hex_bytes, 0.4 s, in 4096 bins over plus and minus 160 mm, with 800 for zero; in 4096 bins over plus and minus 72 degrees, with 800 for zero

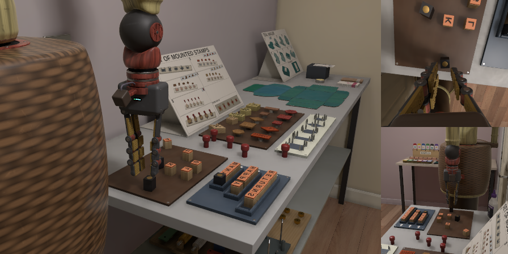R -92 329 725, 0 100 0, 94 0 -35, 26. Camera 395, 0 32 95, 100 -1 0

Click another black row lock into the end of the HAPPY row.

7F47F9874800800807CD5
